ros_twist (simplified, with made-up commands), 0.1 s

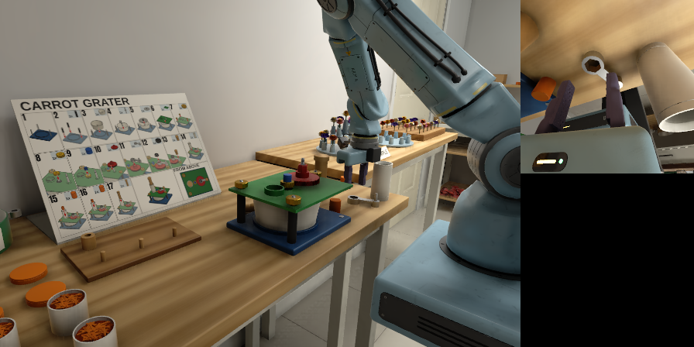R 385 -146 58, -1 -1 -100, -24 -97 1, 44. Camera -3 691 328, 64 -72 -28, -75 -67 2

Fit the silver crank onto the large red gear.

twist: {linear: {x: 0.006, y: 0.005, z: -0.069}, angular: {x: 0.00, y: 0.00, z: 0.03}}
gripper: {position: 0.044}
